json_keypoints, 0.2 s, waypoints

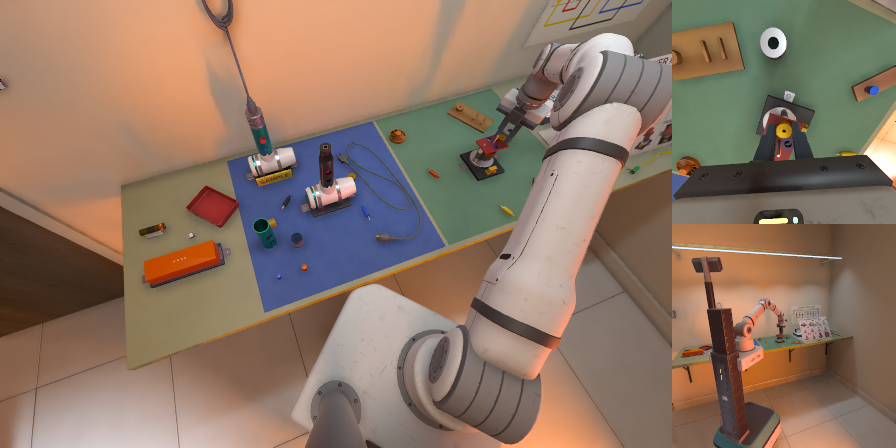R 755 27 108, 0 0 -100, -30 -95 0, 21. Base. Head 28 63. Camera -20 179 739, 40 21 -89, 47 -88 0
{"arm": {"points": [755.0, 27.1, 227.8, 761.4, 46.7, 107.8, 749.0, 7.2, 107.8]}, "base": [0.0, 0.0, 0.000], "head": [0.484, 1.099]}

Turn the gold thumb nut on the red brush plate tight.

{"arm": {"points": [755.4, 27.0, 227.5, 758.0, 37.0, 107.5, 753.0, 17.1, 107.5]}, "base": [-0.1, 0.0, 0.000]}
